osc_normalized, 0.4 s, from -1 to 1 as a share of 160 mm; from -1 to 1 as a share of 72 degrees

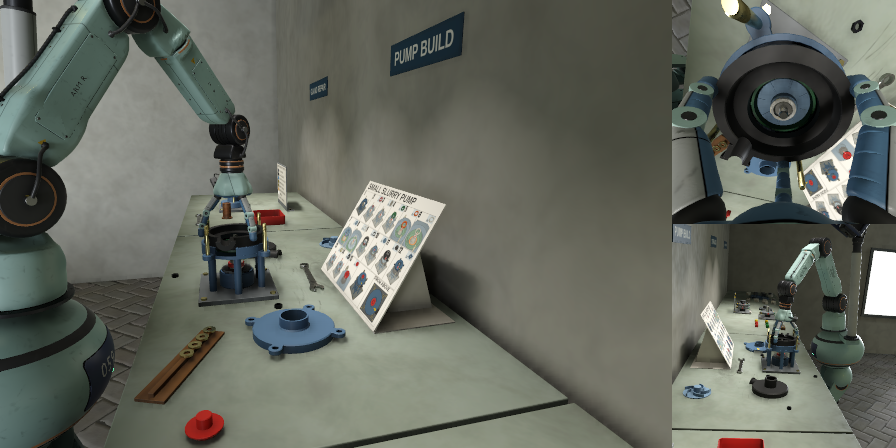R 336 333 1007, 1 0 -100, 100 -1 1, 142, tips 0 -82 146, 72 39 146, -70 39 147. Base. Camera 295 -745 1258, 27 94 -22, 96 -27 1

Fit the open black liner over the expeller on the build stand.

[0.002, 0.002, -0.047, 0.000, 0.000, 0.000, -0.88, 0.000, 0.000, 0.000, 0.000, 0.000, 0.000, 0.000, 0.000, 0.000, 0.000, 0.000, 0.000]
